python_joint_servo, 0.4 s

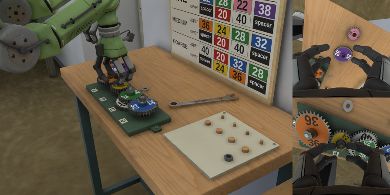R joints -26 -26 59 71 132 131 -132, 400 -42 62, 0 0 -100, 35 -94 0, 21, tips 19 -18 131, 18 19 131, -18 19 131, -18 -18 130. L joints 6 -11 51 73 120 147 -44, 479 240 105, 0 0 -100, 93 36 0, 55, tips 18 35 135, 18 -36 135, -18 -35 135, -18 35 135. Torso joints 809. Base. Camera 92 -864 466, 39 79 -47, 88 -47 -7
right.servo_j([-0.455, -0.449, 1.029, 1.243, 2.301, 2.294, -2.306])
right.gripper.move(0.021)
right.move_thumb(0.019, -0.018, 0.131)
right.move_index(0.018, 0.019, 0.131)
right.move_middle(-0.018, 0.019, 0.131)
right.move_ring(-0.018, -0.018, 0.130)
left.servo_j([0.105, -0.192, 0.887, 1.268, 2.102, 2.568, -0.771])
left.gripper.move(0.055)
left.move_thumb(0.018, 0.035, 0.135)
left.move_index(0.018, -0.036, 0.135)
left.move_middle(-0.018, -0.035, 0.135)
left.move_ring(-0.018, 0.035, 0.135)
torso.move(0.809)
base.move(0.000, 0.000, 0.000)

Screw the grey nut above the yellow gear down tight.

right.servo_j([-0.458, -0.444, 1.019, 1.250, 2.296, 2.302, -2.250])
right.gripper.move(0.011)
right.move_thumb(0.019, -0.013, 0.131)
right.move_index(0.018, 0.014, 0.131)
right.move_middle(-0.018, 0.014, 0.131)
right.move_ring(-0.018, -0.013, 0.130)
left.move_index(0.018, -0.036, 0.136)
